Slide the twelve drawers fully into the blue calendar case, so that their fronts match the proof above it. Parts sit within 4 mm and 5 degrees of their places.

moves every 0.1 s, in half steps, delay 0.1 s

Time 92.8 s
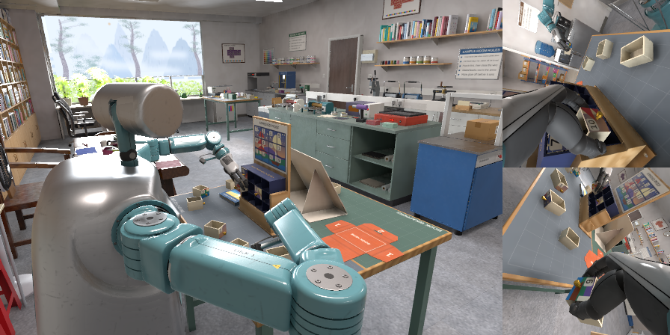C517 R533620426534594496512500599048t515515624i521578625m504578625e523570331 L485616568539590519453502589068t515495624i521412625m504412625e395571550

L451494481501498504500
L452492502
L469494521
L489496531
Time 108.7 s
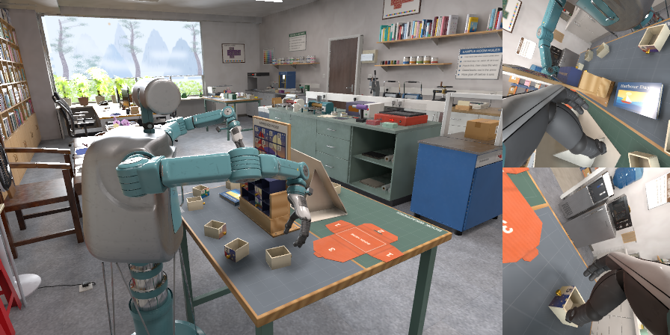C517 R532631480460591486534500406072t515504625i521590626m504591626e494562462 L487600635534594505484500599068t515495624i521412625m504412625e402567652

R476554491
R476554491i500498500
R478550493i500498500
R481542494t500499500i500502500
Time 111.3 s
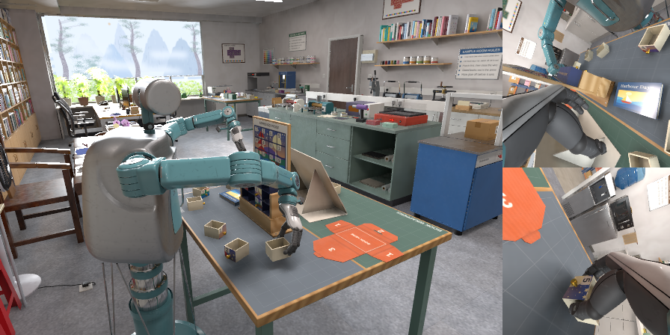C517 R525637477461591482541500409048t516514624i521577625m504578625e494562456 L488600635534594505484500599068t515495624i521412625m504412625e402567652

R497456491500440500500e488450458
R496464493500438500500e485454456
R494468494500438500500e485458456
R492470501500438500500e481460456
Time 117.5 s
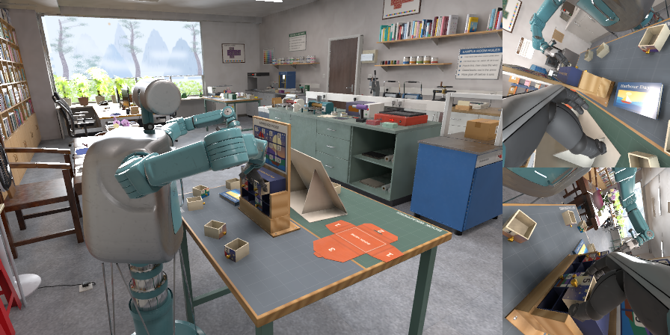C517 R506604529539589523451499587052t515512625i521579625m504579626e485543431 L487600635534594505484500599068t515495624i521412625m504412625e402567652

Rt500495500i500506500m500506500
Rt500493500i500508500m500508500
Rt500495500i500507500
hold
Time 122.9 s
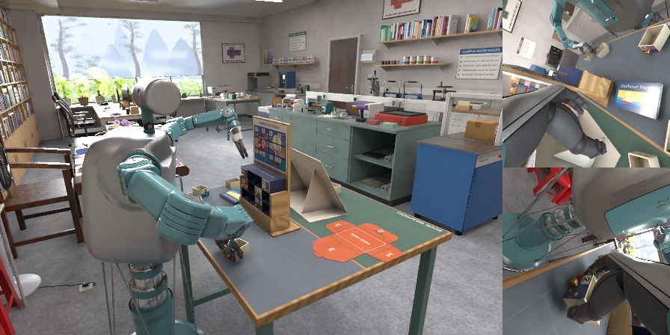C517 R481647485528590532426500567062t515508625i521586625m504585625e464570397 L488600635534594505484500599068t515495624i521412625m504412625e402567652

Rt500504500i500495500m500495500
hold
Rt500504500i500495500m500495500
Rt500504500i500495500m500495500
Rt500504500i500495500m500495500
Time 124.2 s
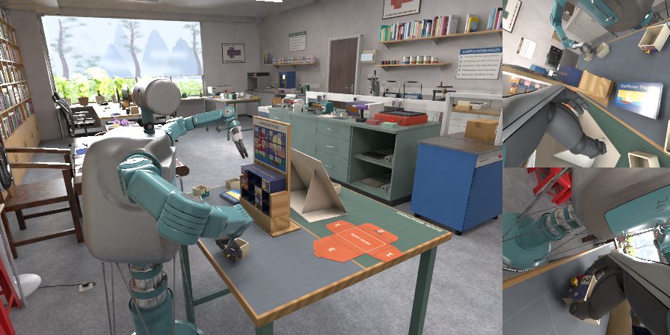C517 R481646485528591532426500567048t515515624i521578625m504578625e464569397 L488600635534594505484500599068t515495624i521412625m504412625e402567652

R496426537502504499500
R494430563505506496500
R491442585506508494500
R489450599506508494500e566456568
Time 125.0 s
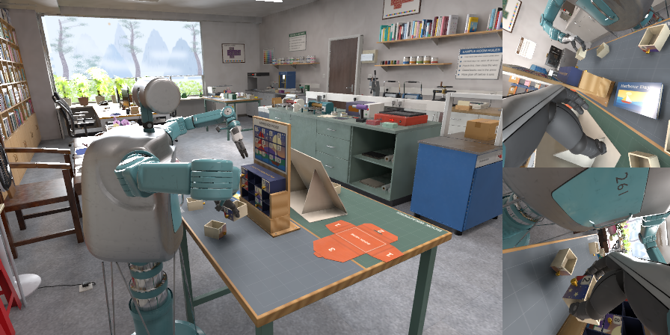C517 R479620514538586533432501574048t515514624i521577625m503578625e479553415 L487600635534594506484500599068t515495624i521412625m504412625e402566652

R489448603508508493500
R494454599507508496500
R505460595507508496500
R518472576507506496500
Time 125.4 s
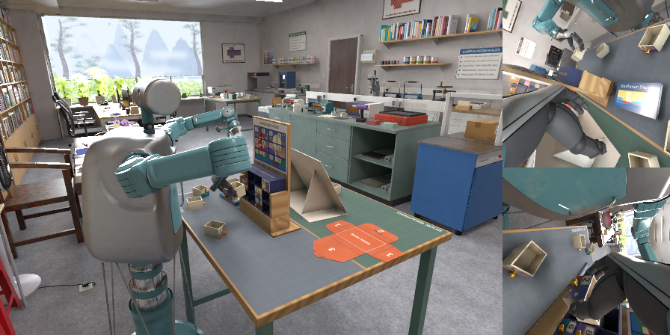C517 R477610536543583535437501577048t515514624i521577625m503578625e488547435 L487600635534594506484500599068t515495624i521412625m504412625e402567652

R529484549503504497500
R527494524
R516500509
R507500502502500499500
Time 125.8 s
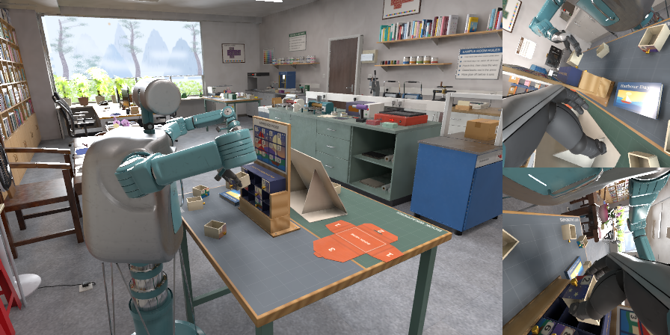C517 R482606548546581535439500579048t515514624i521577625m503578625e490546445 L487600635534594506484500599068t515495624i521412625m504412625e402567652

R502500499
hold
hold
R507500502501498497500
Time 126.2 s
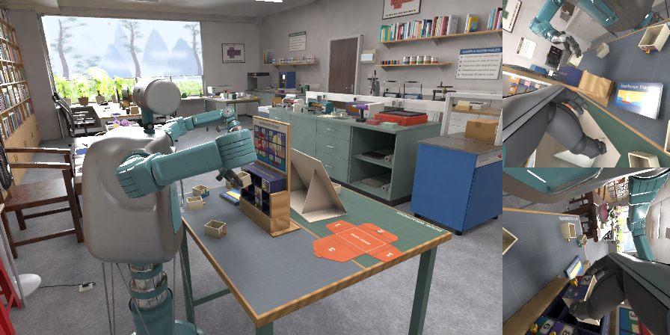C517 R482606548546581536439500579048t515514624i521577625m503578625e490546445 L487600635534594505484500599068t515495624i521412625m504412625e402567652

R513500506503498497500
R515500507
R513502506
R508506504498498501500
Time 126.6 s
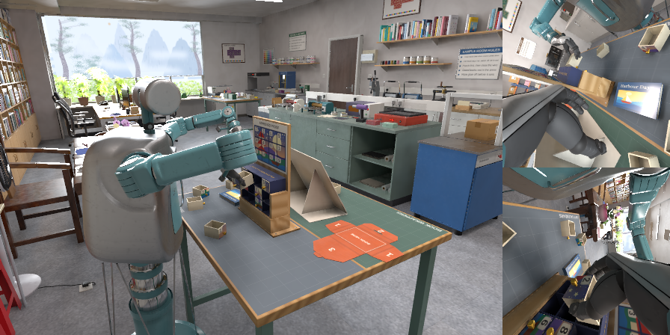C517 R485606549547580537438500579048t515514624i521577625m503578625e490547445 L488600635534594505484500599068t515495624i521412625m504412625e402567652

R504508501497498503500e498492507
R505504496498502505500e497490503
R507498496496506508500t500519497i500488498m501493499
R509492501491510511500
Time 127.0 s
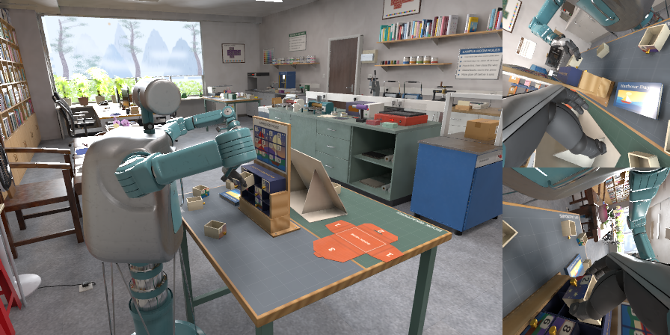C517 R486607549545582536439499579048t515514624i521577625m504578625e490545446 L487600635534594505484500599068t515495624i521412625m504412625e402567652

R508490510488516515500
R510490516490516514500
R513492514493512511500
R516492516494508508500
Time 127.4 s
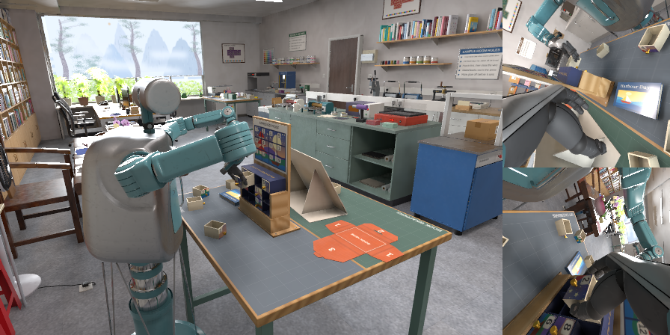C517 R487605551540588526447499585048t514515624i521577625m504578625e490542450 L487600635534594505484500599068t515495624i521412625m504412625e402567652

R517494518498508505500
R521496518499506503500
R520498516
R512498511
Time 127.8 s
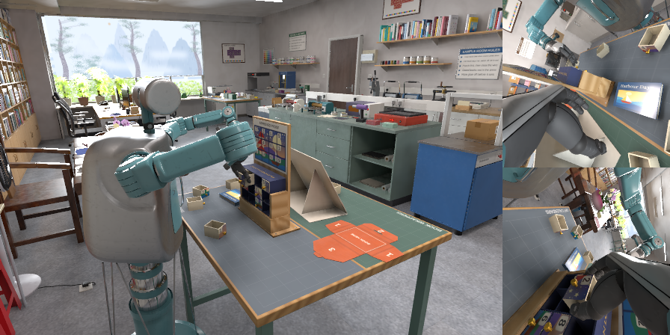C517 R491604554538590522451499587048t514515624i521577625m504578625e490543454 L488600635534594505484500599068t515495624i521412625m504412625e402567652

Rt503519497
hold
R500500500
Rt501514498i500491499m500494499
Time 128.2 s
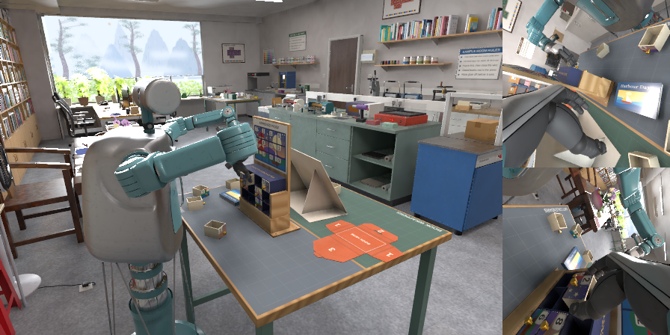C517 R492604555538590522451499587048t515514624i521577625m504578625e490544455 L487600635534594505484500599068t515495624i521412625m504412625e402567652

Rt500505500i500497500m500498500
Rt499500500i500501500m500501500
Rt499499500i500501500m500501500
Rt500499500i500502500m500502500
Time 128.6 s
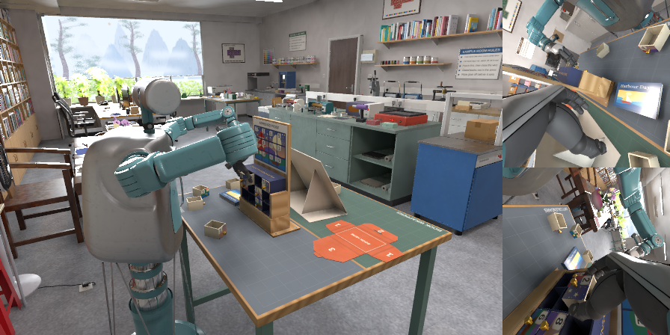C517 R492604555538590522451499587051t515513625i521579625m504579626e490544455 L487600635534594505484500599068t515495624i521412625m504412625e402567652

Rt500498500i500502500m500502500
Rt500495500i500506500m500506500
Rt500492500i500508500m500508500
Rt500494500
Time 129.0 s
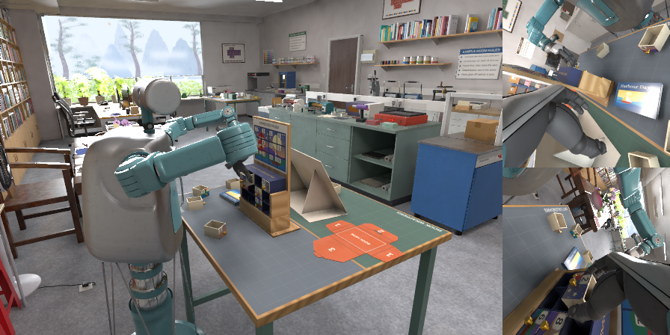C517 R492604555538590522451499587059t515509625i521583625m504583626e490544455 L487600635534594505484500599068t515495624i521412625m504412625e402567652

Rt500497500
R497500497
R474498486498502501500e492478494
R455496473497504503500e487466486
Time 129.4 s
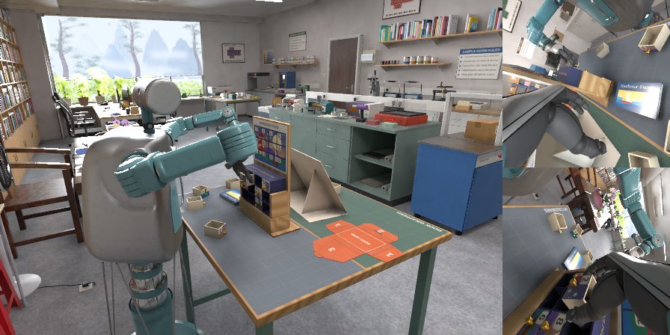C517 R491604554538590522451499587068t515505625i521588625m504588626e490544455 L488600635534594505484500599068t515495624i521412625m504412625e402567652

R462492462e488474470
R486492458e491486461
R512494466e498504463
R529496480e502512474
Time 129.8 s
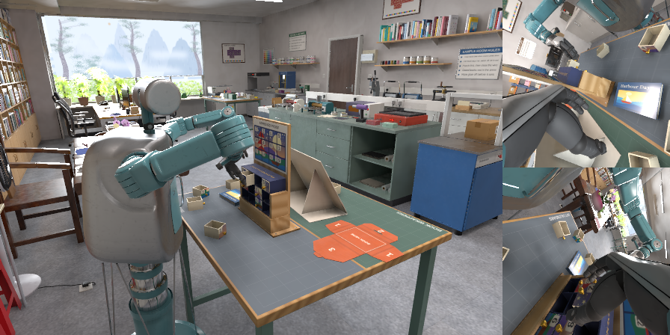C517 R486602547537591520452500588068t515505625i521588625m504588626e488538449 L487600635534594505484500599068t515495624i521412625m504412625e402567652

R540498501
R544500519
R537500521
R526500514
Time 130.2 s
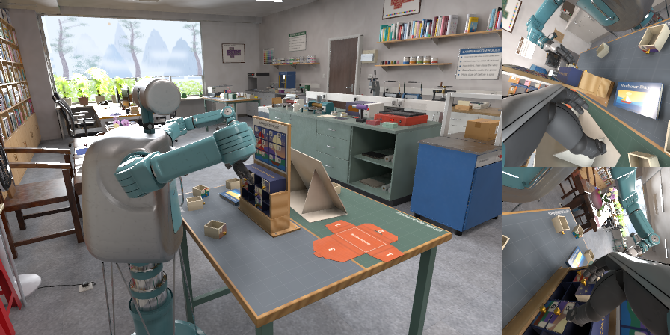C517 R494602547537591520452500588068t515505625i521588625m504588626e489542447 L487600635534594505484500599068t515495624i521412625m504412625e402567652

R515500507
R510500505
R506500504
hold
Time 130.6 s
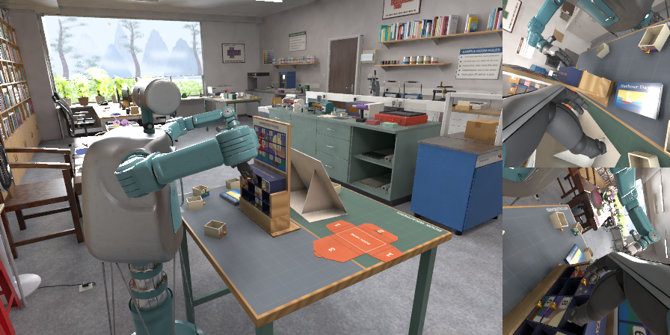C517 R497602549537591520452500588068t515505625i521588625m505588626e490544449 L487600635534594505484500599068t515495624i521412625m504412625e402567652

hold
R482498489 L501504504500484500500t500502500i500498500m500498500
R458496476 L500508506500466500500
R437488469e481460475 L497510510499452498500t500501500
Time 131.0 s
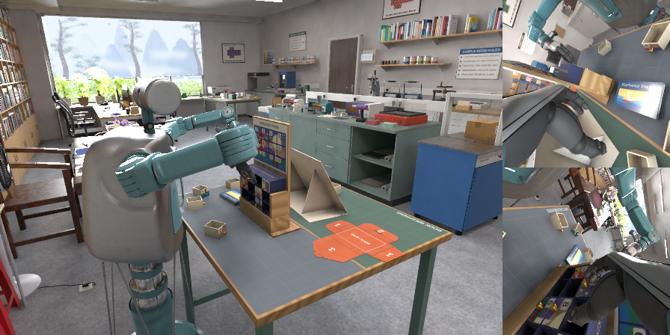C517 R495602548537591520452500588068t515505625i521588625m504588626e490544448 L488601636534594508477500597070t515496624i521411625m504411625e401567652

R428480470e476450479 L498512511501444497500
R436476480 L498514513501440497500
R452476489 L500514513499440498500
R475484494 L500514513499440498500
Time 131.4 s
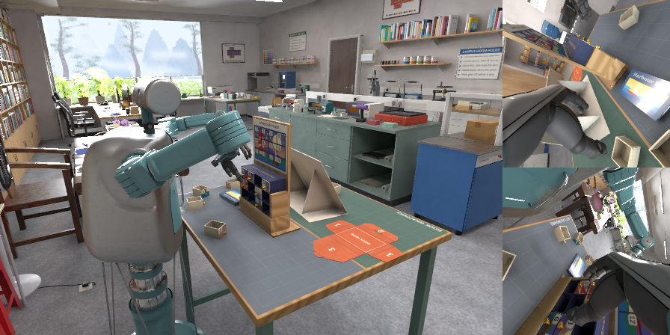C517 R481597542537591520452500588068t515505625i521588625m504588626e486535444 L487603639528593522439500579072t515497624i521410625m504410625e392566652

R491494499 L502512512502438499500
L502514512502438499500
L503514514499438498500
L501514515499438498500
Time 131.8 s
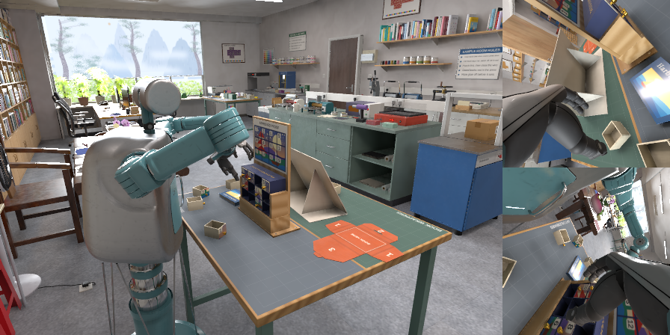C517 R479596542537591520452500588068t515505625i521588625m504588626e484533444 L487606642516593533411500545072t515497624i521410625m504410625e388565651

L503514514502438499500
L503514514502440499500
L503512514502440499500
L501512516502438499500
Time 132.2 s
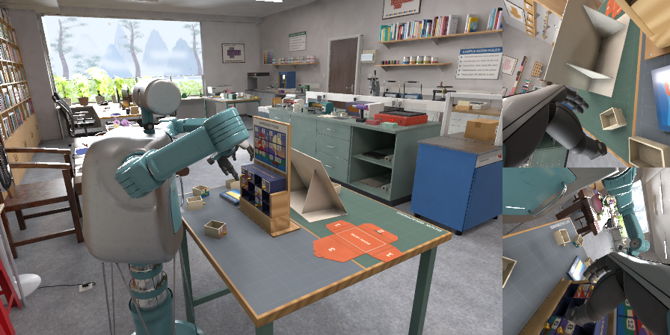C517 R479596542537591520452500588068t515505625i521588625m504588626e485533444 L487609645501593538400500502072t515497624i521410625m504410625e393566652

L501514516500438500500
L503514516500438500500
L504514518502438499500e563512498
L502514518503440501500e560506496
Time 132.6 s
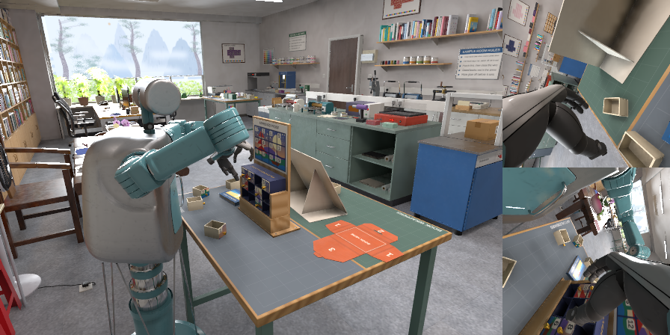C517 R479596542537591520452500588068t515505625i521588625m504588626e485533444 L486612649484592534410500457072t515497624i521410625m504410625e404569652

L502514518503440501500e563510491
L501514516501438502500e558512491
L499516517501438502500
L500514519503440501500
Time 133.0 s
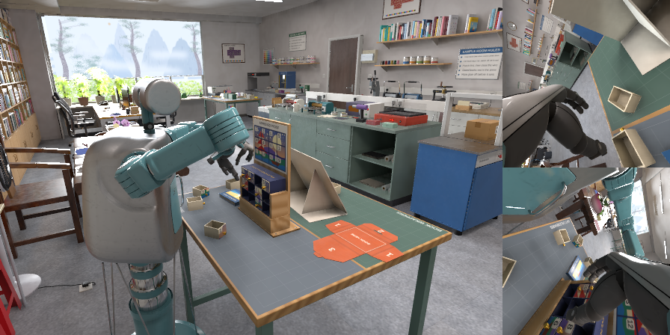C517 R479596542537591520452500588068t515505625i521588625m504588626e484533444 L486615652469592524438500422072t515497624i521410625m504410625e417571651

L502514518503440501500
L500514519501440502500e549498483
L499516517499440503500e549474483
L500514519500440500500e545462483
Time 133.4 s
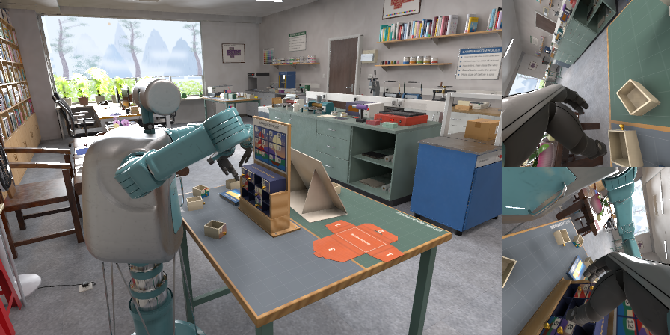C517 R479596542537591520452500588068t515505625i521588625m504588626e484533444 L486619656460591508478500402072t515497624i521410625m504410625e428573647

L499512522502440499500e544466481
L498512520501440502500e543474477
L496516520501440502500e542484475
L496520518500440500500e540492476
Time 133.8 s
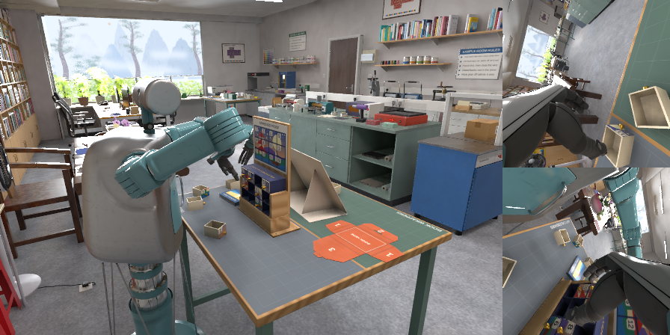C517 R479596542537591520452500588068t515505625i521588625m504588626e485533444 L485621659459591490523500403072t515497624i521410625m504410625e438566643

L493528515500444500500e537504477
L487538506500458500500e523512486
L484542497500474500500e507510496
L488530496500488500500
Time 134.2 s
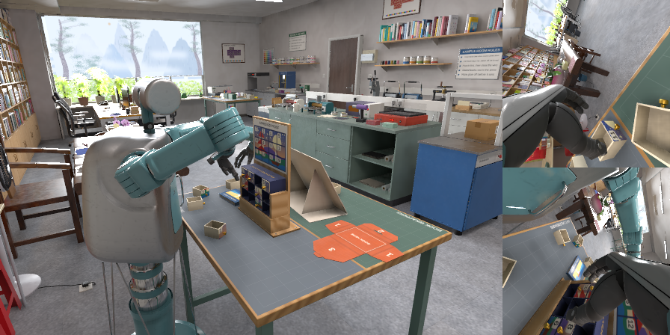C517 R479596542537591520452500588068t515505625i521588625m504588626e484533444 L484628661465591476556500417072t515497624i521410625m504410625e445566638

hold
hold
L498500501
hold
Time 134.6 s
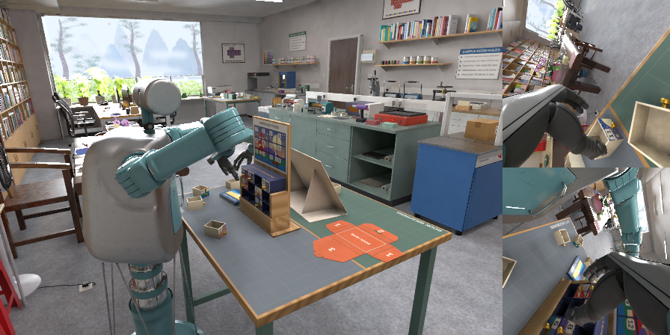C517 R479596542537591520452500588068t515505625i521588625m504588626e485533444 L483631660466591475559500419072t515497624i521410625m504410625e445567638

hold
hold
L492520494t500496500i500504500m500504500
L483540489t500495500i500503500m500502500
L480552486t500498500i500501500m500502500
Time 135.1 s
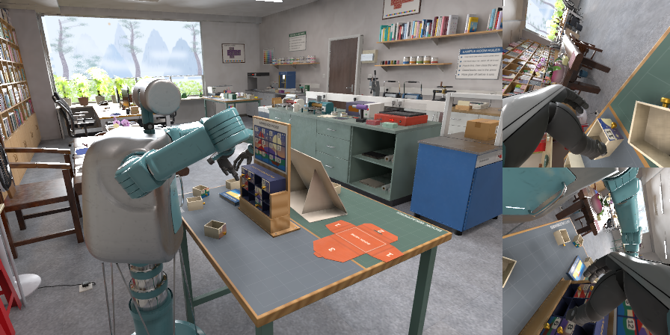C517 R479596542537591520452500588068t515505625i521588625m504588626e485533444 L482632660466591475559500419071t515496624i521410625m504411625e444568639

L480554486t500497500i500502500m500501500
L480552486t500490500i500507500m500504500
L483542489t500498500i500501500m500501500
L491524492t500501500i500499500m500501500
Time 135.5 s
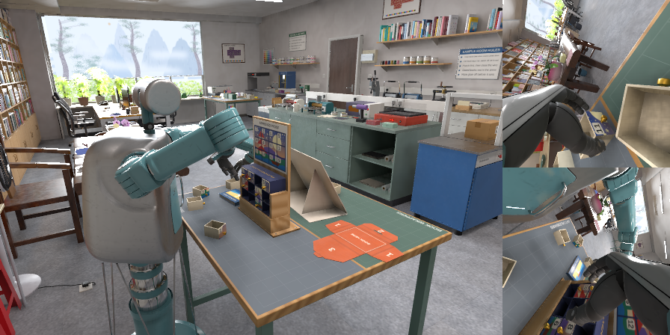C517 R479596542537591520452500588068t515505625i521588625m504588626e485533444 L478644657466591475559500419062t515491625i521415625m504413625e442572640

L497508497501500502500
L500500500t500503500i500499500
hold
Lt500498500i500502500m500503500
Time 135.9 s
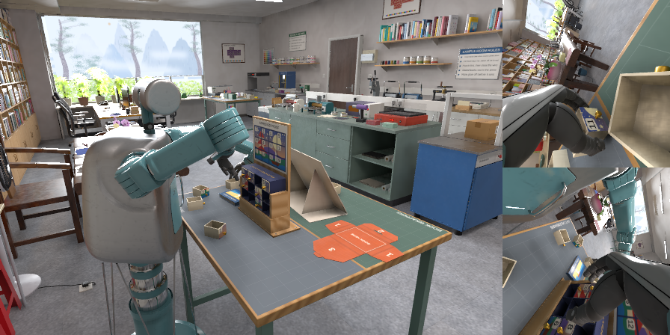C517 R479596542537591520452500588068t515505625i521588625m504588626e485533444 L476647656465591476559501419062t515491625i521414625m504414625e441574640

Lt500495500i500505500m500505500
Lm500505500
Lt500496500i500505500m500505500
Lt500496500i500505500m500505500
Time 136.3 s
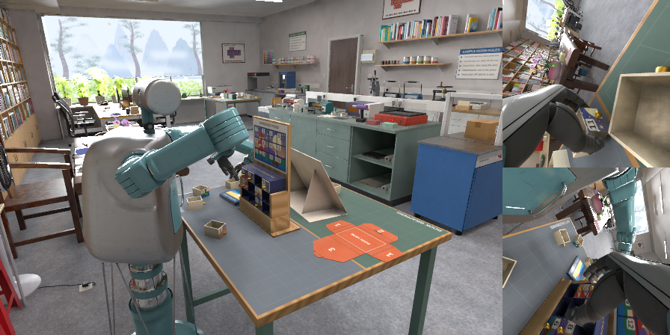C517 R479596542537591520452500588068t515505625i521588625m504588626e485533444 L476647656465591476559501419054t515488625i521418625m504419625e441574640

Lt500501500i500505500m500502500
Li500501500
Lt500493499i500503499m500502499
Lt501484498i500507499m500504499
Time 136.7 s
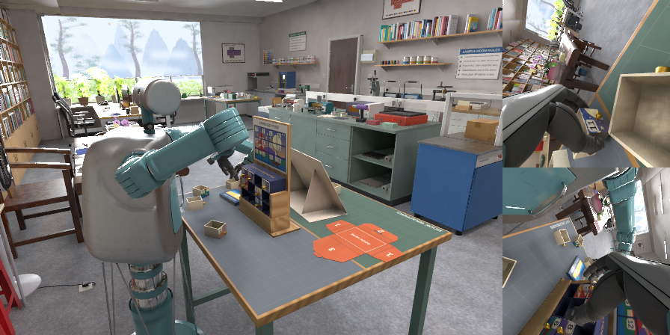C517 R479596542537591520452500588068t515505625i521588625m504588626e485533444 L476647656465591476559501419053t515489625i521421626m504421625e441574640

Lt501479497i500511499m500506499
L500496500t501482498i500511499
L500470500500502500500t501481497i500513498m500508498
L501442497500506500500m500509498
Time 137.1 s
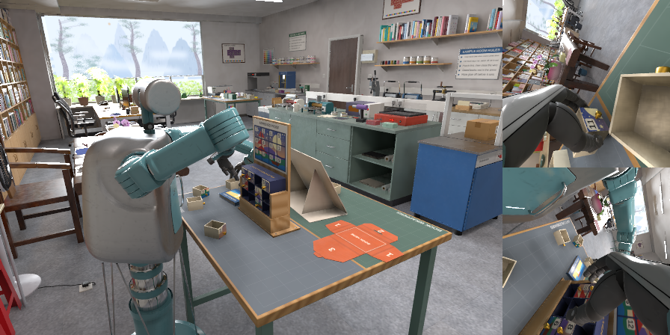C517 R479596542537591520452500588068t515505625i521588625m504588626e485533444 L476646656465590476559501419048t515485624i521422625m504421625e441574640

L506434487499524498500e483462512
L511442477499544498500m500508499e479460512
L514458472501556497500
L513472470501560497500
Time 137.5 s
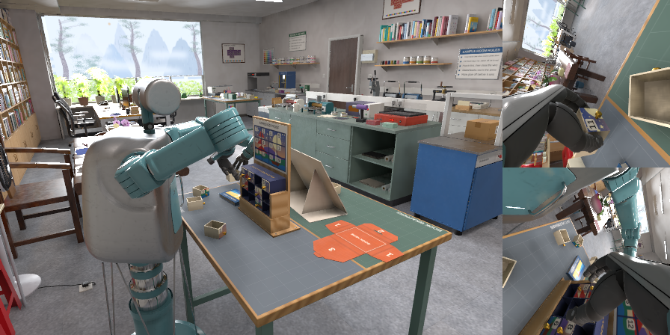C517 R479596542537591520452500588068t515505625i521588625m504588626e484533444 L478633653462591484539500408048t515485624i521422625m504422625e438567643

L513480470499562498500
L515482470499562498500
L515482470499560496500
L513482470499560496500
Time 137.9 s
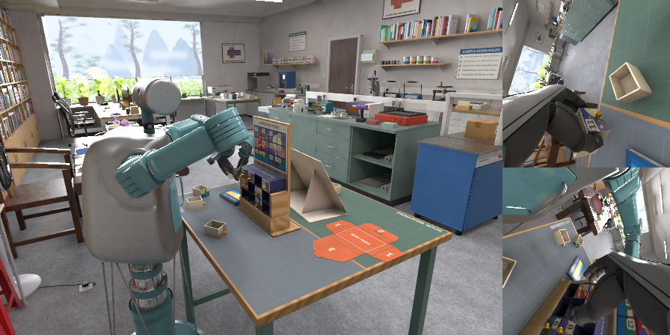C517 R479596542537591520452500588068t515505625i521588625m504588626e485533444 L481628647461592503494500400048t515485624i521422625m504422625e433564645

L511484471499560496500e468488513
L511484471499560496500e468488511
L511482471497560499500
L511480471497560497500
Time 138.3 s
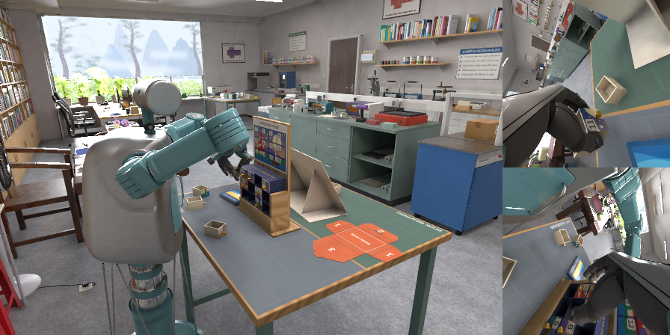C517 R479596542537591520452500588068t515505625i521588625m504588626e485534444 L484625642468593518451500413048t515485624i521422625m504422625e427562648

L509484471497560497500
L510484473497558499500
L509486478497550499500
L507488485497538499500
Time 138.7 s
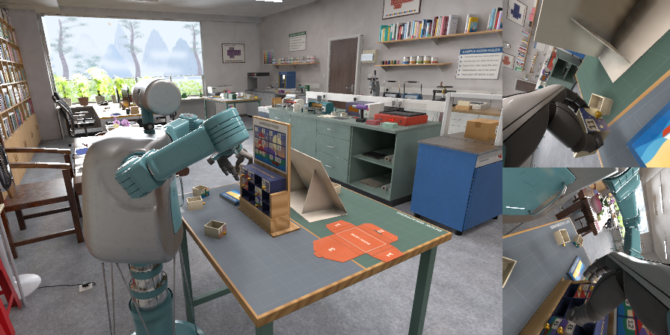C517 R479596542537591520452500588068t515505625i521588625m504588626e485533444 L486621636480594528418500442048t515485624i521422625m504422625e418562650

L504494492499520498500
L501498497
hold
L500500500498500501500
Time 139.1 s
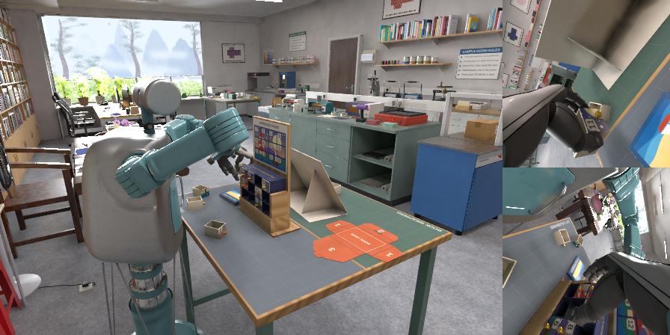C517 R479596542537591520452500588068t515505625i521588625m504588626e485533444 L487620635485594531411500453048t515485624i521422625m504422625e414563651

hold
L500500500
B499499500
B494495500
B486487500
